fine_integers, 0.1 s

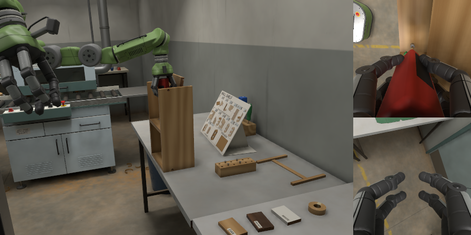R 577 -546 523, 41 -29 -87, 2 -95 33, 21, tips 19 -19 147, 18 19 147, -18 19 147, -18 -18 147. L 707 267 360, 6 -8 -100, 92 38 2, 22, tips 20 17 144, 18 -20 145, -18 -16 144, -18 15 144. Base. Camera 872 -1065 640, -8 96 -28, 100 7 -4
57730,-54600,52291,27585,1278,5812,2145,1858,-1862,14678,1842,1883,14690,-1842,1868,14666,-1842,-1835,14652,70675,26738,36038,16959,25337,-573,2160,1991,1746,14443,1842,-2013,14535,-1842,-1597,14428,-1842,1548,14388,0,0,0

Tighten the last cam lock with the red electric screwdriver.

57730,-54600,52291,27585,1278,5812,2145,1858,-1862,14678,1842,1883,14690,-1842,1868,14666,-1842,-1835,14652,70643,26691,35442,16959,25337,-573,659,1768,-1484,12537,1742,2875,10954,-1742,2821,11224,-1742,-2752,11291,0,0,0
